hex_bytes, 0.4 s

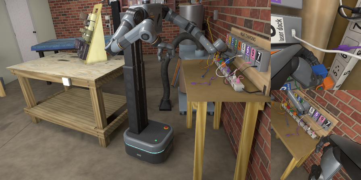R 167 298 1108, 11 99 13, 97 -14 21, 20, tips 17 21 108, 26 71 109, 6 44 74, -13 40 66. L 733 460 1579, 11 72 69, -97 -6 22, 25, tips 17 -23 124, 25 -66 125, 6 -65 125, -14 -42 57. Base. Camera 1438, -3 39 92, 100 8 0

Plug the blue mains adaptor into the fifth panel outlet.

80280F804800800800CAC8008008008008008008008008008008008007F48048177F38027F7E38800800800800800800800800800800800800800800803
